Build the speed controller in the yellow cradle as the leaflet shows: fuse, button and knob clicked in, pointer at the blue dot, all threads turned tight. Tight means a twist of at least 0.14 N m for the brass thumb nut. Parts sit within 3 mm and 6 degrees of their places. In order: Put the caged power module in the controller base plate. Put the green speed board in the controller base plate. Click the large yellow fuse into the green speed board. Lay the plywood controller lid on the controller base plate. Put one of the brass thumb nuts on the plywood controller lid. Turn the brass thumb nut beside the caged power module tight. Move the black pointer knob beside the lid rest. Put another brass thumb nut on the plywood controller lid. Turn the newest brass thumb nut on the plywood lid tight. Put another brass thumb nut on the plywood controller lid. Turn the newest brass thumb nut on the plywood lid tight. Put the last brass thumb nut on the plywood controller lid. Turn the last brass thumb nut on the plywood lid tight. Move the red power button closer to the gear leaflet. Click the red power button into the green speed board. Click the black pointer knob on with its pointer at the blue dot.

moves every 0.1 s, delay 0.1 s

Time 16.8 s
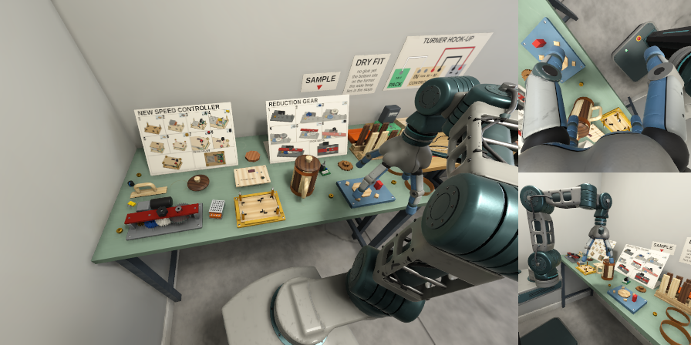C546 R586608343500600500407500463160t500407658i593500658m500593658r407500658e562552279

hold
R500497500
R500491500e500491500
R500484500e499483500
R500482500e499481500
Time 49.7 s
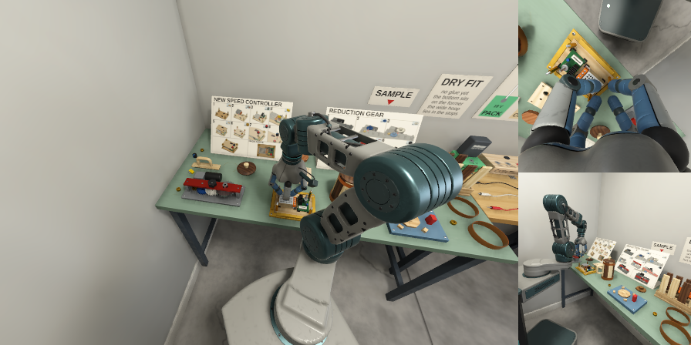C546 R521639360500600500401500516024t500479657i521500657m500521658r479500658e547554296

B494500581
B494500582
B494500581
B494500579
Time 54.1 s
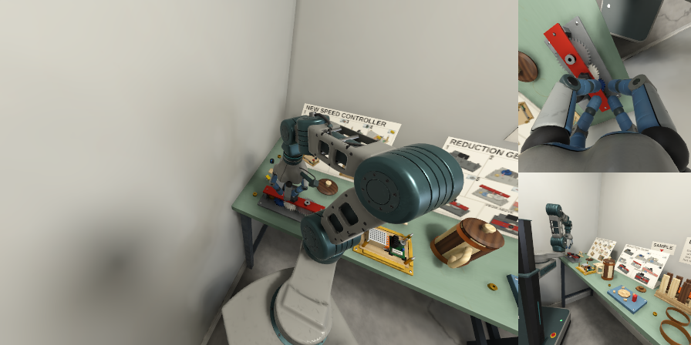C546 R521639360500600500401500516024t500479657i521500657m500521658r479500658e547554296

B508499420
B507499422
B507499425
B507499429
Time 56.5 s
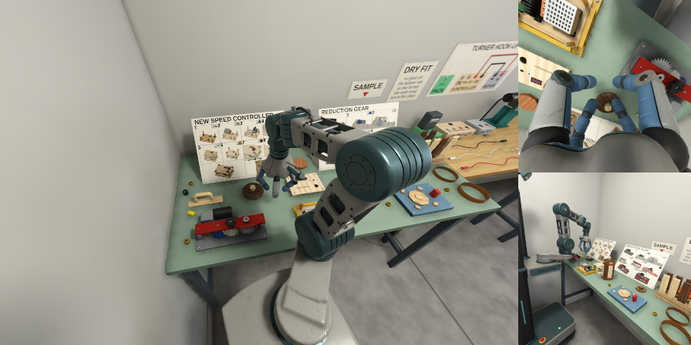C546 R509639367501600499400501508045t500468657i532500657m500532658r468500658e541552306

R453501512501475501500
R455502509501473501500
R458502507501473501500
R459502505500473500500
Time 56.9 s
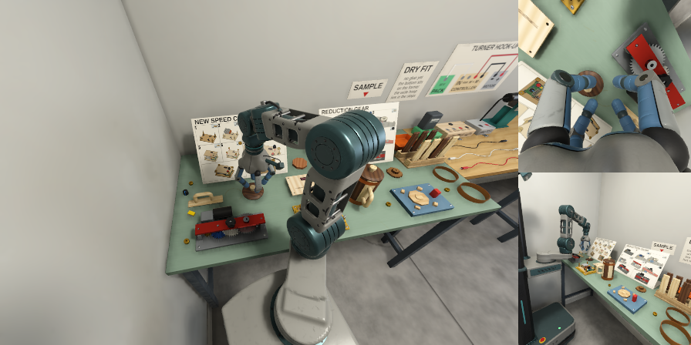C546 R490640372501600500404500473045t500468657i532500657m500532658r468500658e530552317

R460502503500473500500
R460503501500473501500
R460503499501473501500
R460504498501473501500
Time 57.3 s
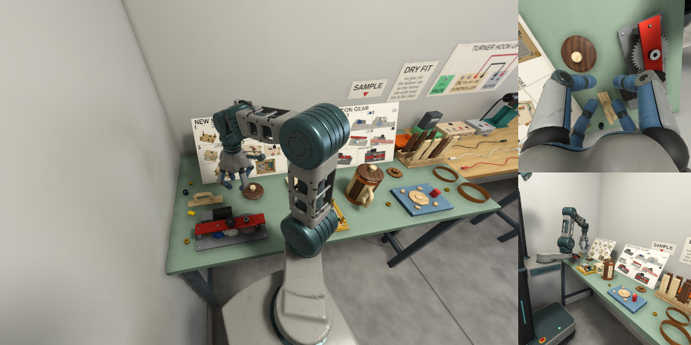C546 R473641373501600499422500437045t500468657i532500657m500532658r468500658e519553324

R459505497500473501500
R457507495500473500500
R455509493500474500500
R452511489500475501500
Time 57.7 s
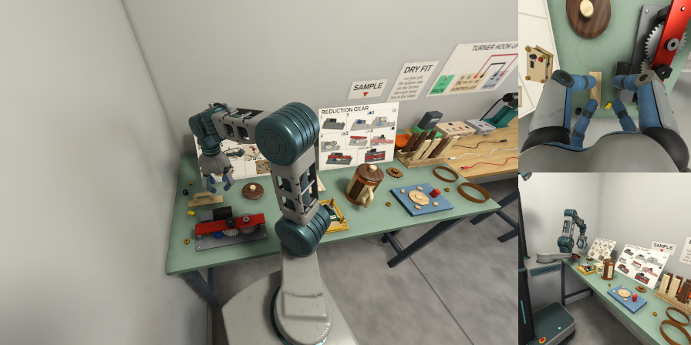C546 R455643372501600499453500412045t500468657i532500657m500532658r468500658e507555329

R451513486501477501500
R454515483501483501500
R459516482500490501500
R469516483500495501500
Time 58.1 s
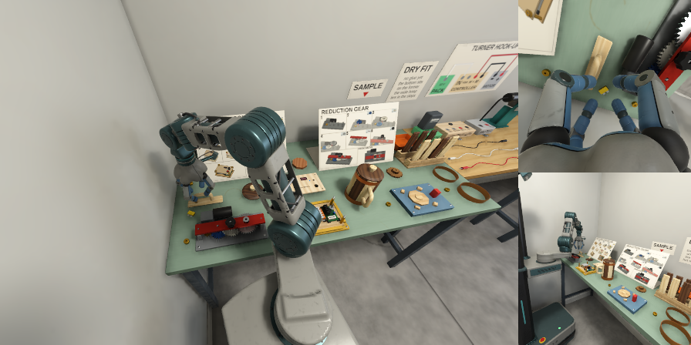C546 R435648366501600500484500401045t500468657i532500657m500532658r468500658e493559331

R478515486
R488513491
R496512497
R501507500
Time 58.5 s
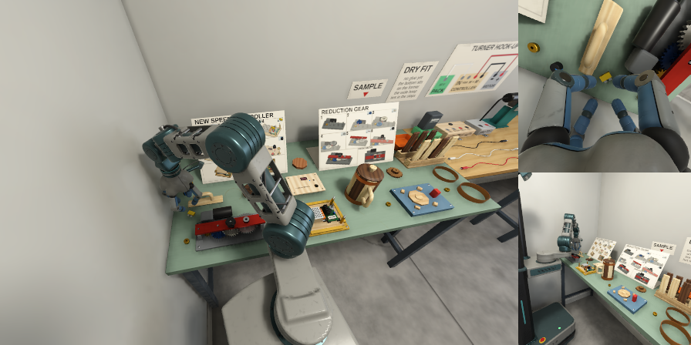C546 R425655361500600500488500401045t500468657i532500657m500532658r468500658e484562331

R501502501
hold
hold
Rt500507502i496500500r504500500
Rt500509501
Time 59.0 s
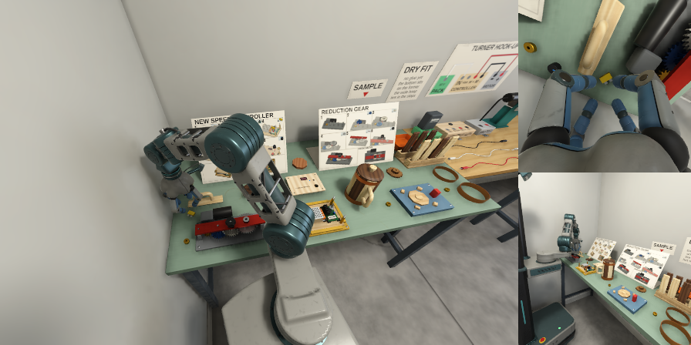C546 R425657361500600500488500401045t500468657i532500657m500532658r468500658e484563331

Rt500518493r503500500
Rt500519491
Rt500519490
Rt500516490
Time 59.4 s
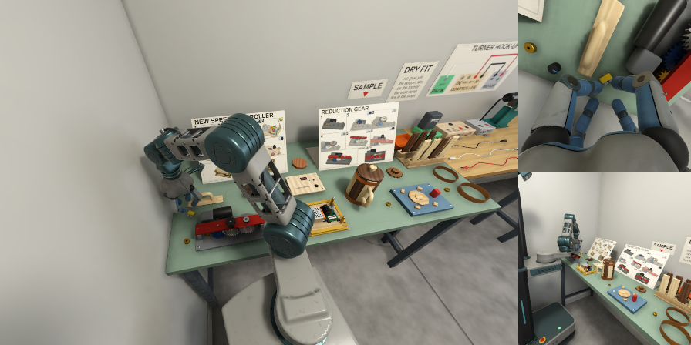C546 R425657361500600500488500401028t500485652i529500657m500532658r471500658e484563331

Rt500515490
Rt500514490
Rt500512492
Rt500511492
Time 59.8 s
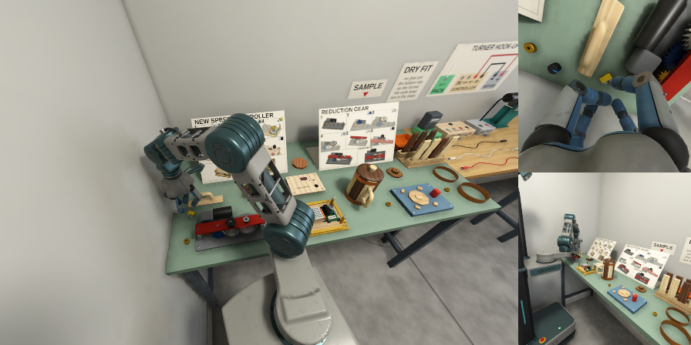C546 R425657361500600500488500401008t500505640i528500657m500532658r471500658e484563331

Rt500510492
Rt500510491
Rt500510491i495500501r505500501
Rt500509491
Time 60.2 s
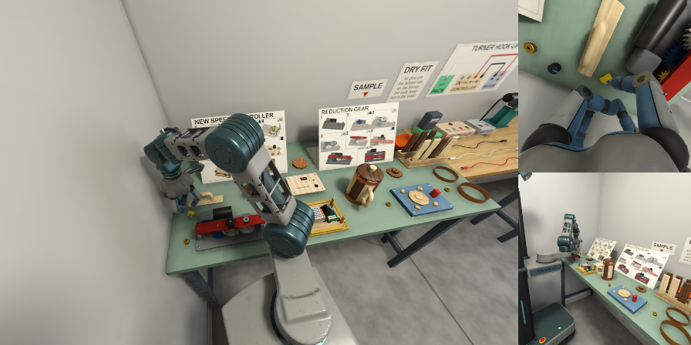C546 R425657361500600500488500401000t500519630i528500657m500532658r471500658e484563331

Rt500507494i495500501r505500501
Rt500504496i495500500r505500500
Ri495500500r505500500
Ri495500500r505500500
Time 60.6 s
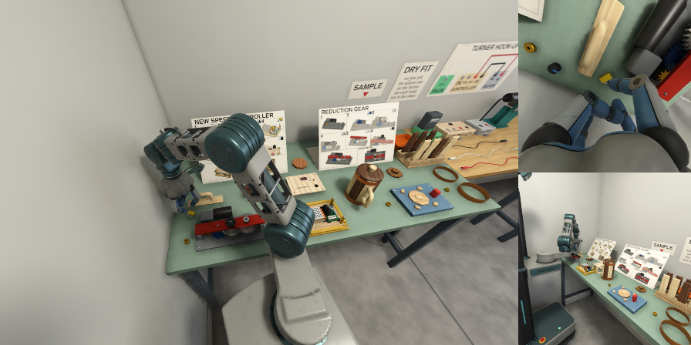C546 R425657361500600500488500401000t500528621i523500658m500532658r477500659e484563331

Ri495500500r505500500
Ri495500500r506500500
Ri494500500r506500499
Ri495500499r505500499
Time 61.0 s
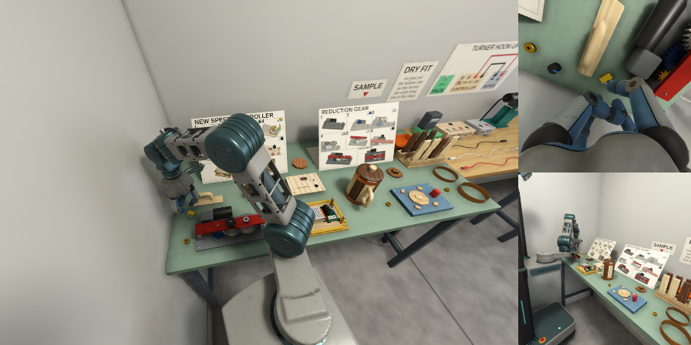C546 R425657361500600500488500401000t500529621i517500658m500532658r483500659e484563331

Ri496500499
hold
hold
R501502500500503500500
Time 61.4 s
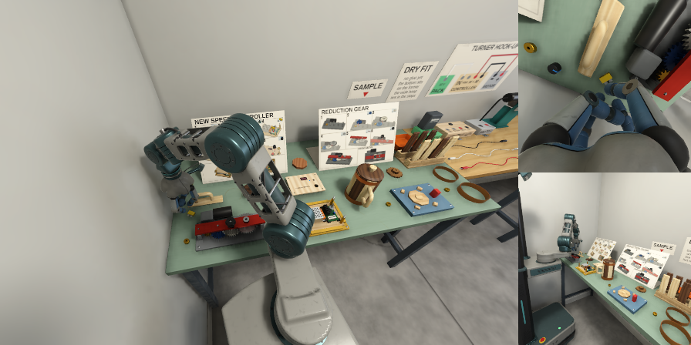C546 R425657361500600500488500401000t500529621i512500658m500532658r488500658e484563331

R501505499500507500500
R502510499500509500500
R502515499500509500500
R502519500500506500500
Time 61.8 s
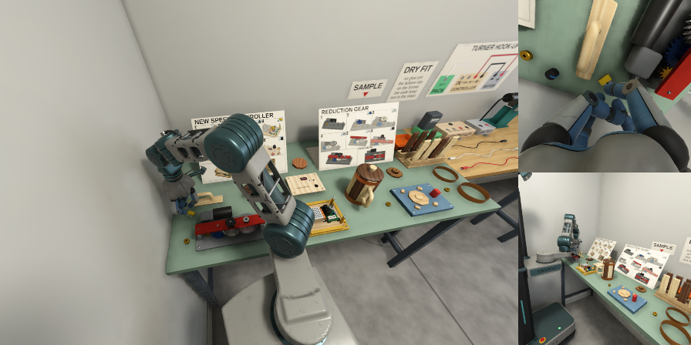C546 R425660360500600500478500402000t500529621i512500658m500532658r488500658e483563331

R501521500500503500500
R500519500
R500515500
R500511500
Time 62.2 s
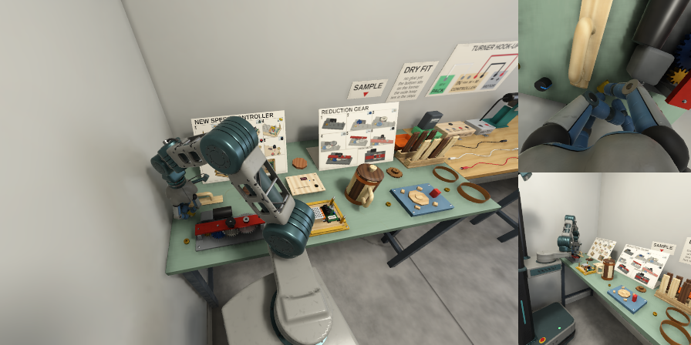C546 R425668360500600500474500403000t500529621i512500658m500532658r488500658e481565332

R500508500500499500500
R500504500500494500500
R500502500500490500500
R500502500500487500500
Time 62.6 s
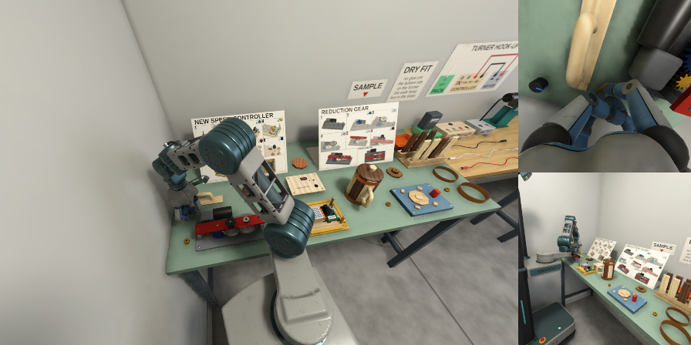C546 R425670361500600500479500402000t500529621i511500657m500532658r489500657e479566333

R500502500500486500500i501500501
R500502500500486500500i502500501r499500500
R500502500500487500500i503500502r499500500
R500502500500487500500i504500502r500500501
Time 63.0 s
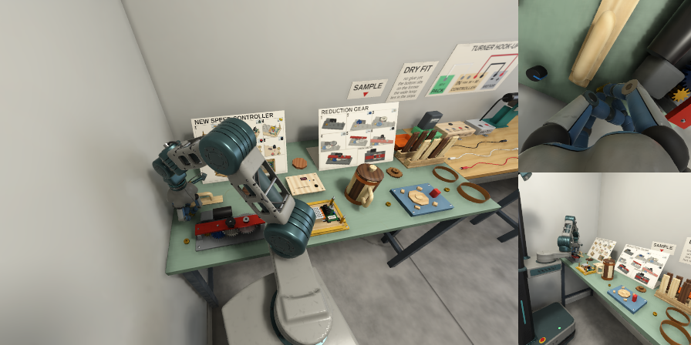C546 R425670361500600500499500400000t500529621i510500657m500532658r489500657e480566333

R500502500500486500500
R500502500500486500500
R500502500500487499500i502500501
R500502500500492499500
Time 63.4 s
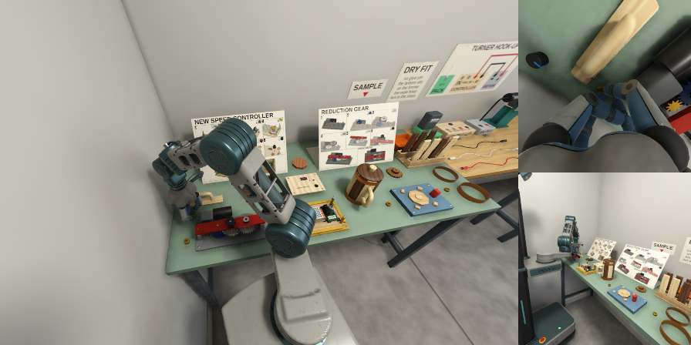C546 R425670361500600500518500402000t500529621i511500657m500532658r491500657e480567333

hold
R500499500r498500501
R500497500
R500493500500501500500i501500500r499500501
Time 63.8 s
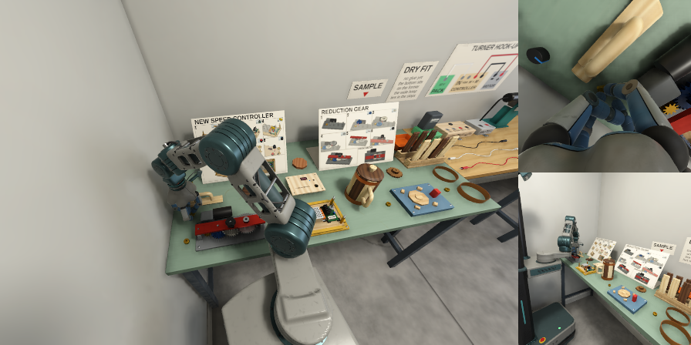C546 R425670360500600500522500403000t500529621i512500658m500532658r490500658e480567333

R500489500500503500500
R500486500500505500500
R500485500500506500500
R500487500500505500500
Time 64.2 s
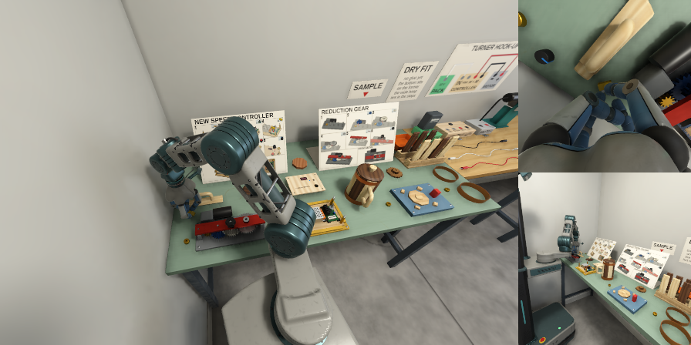C546 R425665361500600500517500402000t500529621i512500657m500532658r489500658e481565332

R500490500500504500500
R500494500
R500498500500501500500
hold
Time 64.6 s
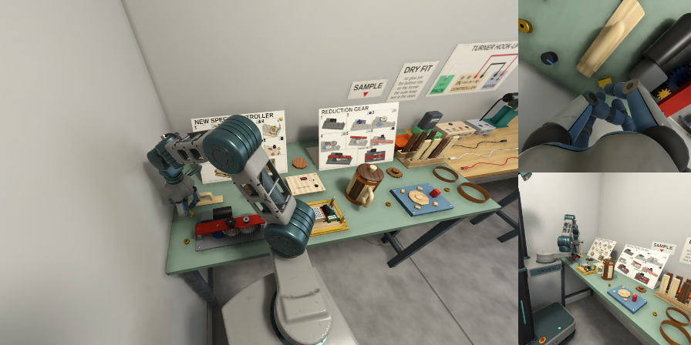C546 R425662361500600500513500401000t500529621i512500657m500532658r489500658e482564331

hold
Ri502500500r498500500
hold
Ri502500500r498500500
Ri502500500r498500500
Ri502500500r498500500
Ri502500500r498500500
Ri502500500r498500500
Ri502500500r498500500
Ri502500500r498500500
Ri502500500r498500500
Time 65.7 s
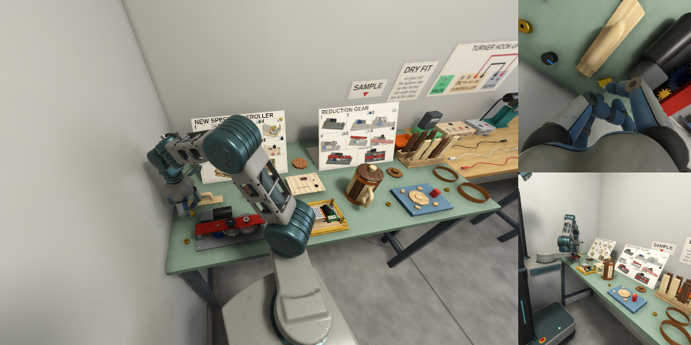C546 R425662361500600500512500401000t500529621i517500657m500532658r485500658e482564331

Ri502500500r498500500
Ri502500500r498500500
R500500500500501500500i507500500r493500500
R500500500500504500500i507500500
R501501500500508500500i508500500r493500499
R501503500500511500500r493500499
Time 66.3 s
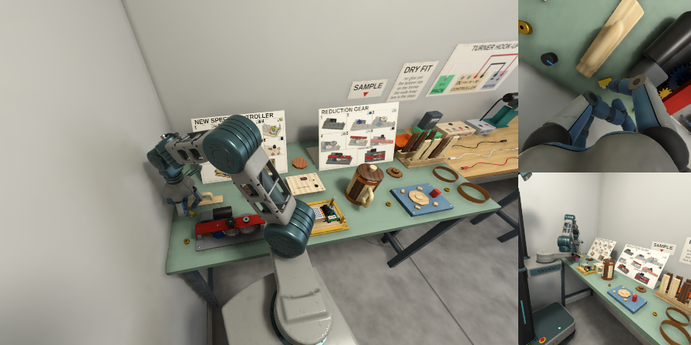C546 R425662361500600500510500400000t500529621i523500657m500532658r479500658e482564331

R500505500500514500500
R500509499500513500500i502500500
R500514499500510500500
R500516500500506500500
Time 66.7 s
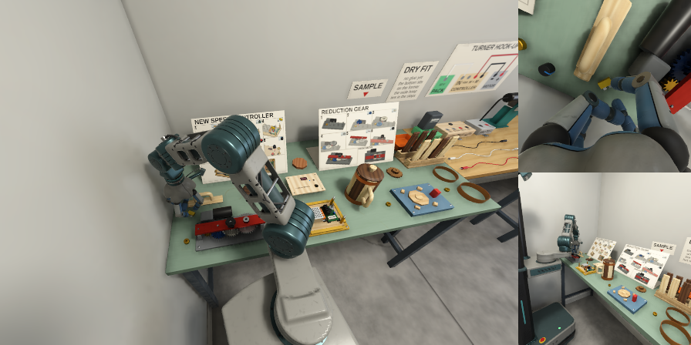C546 R425664360500600500492500400000t500529621i528500657m500532658r472500657e482564332

R500515501e498507504
R500512500
R501508500
hold
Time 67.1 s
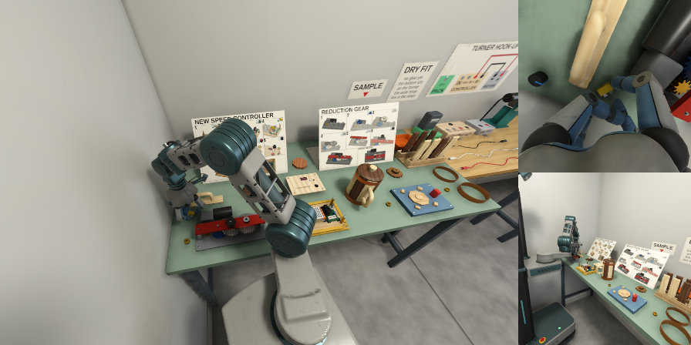C546 R425670360500600500487500401000t500529621i529500657m500532658r472500657e480567333

R500501500
hold
hold
R500501500499500500500i500500501
